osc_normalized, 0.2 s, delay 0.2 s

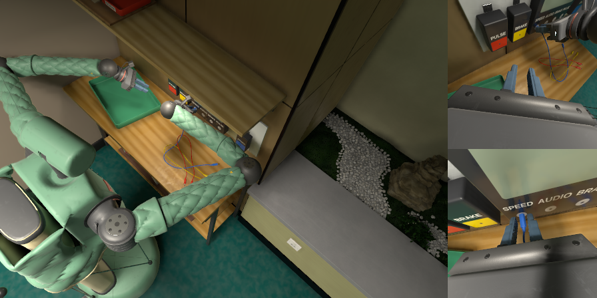R 763 94 180, 77 1 -64, 1 -100 0, 22. L 634 315 262, 54 -57 -61, -72 -69 1, 22. Base. Camera 21 -647 1501, 44 29 -85, 68 -73 10

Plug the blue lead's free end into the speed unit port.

[-0.090, -0.067, 0.061, 0.002, -0.012, -0.024, 0.60, 0.000, 0.000, 0.000, 0.000, 0.000, 0.000, 0.60, 0.000, 0.000, 0.000]
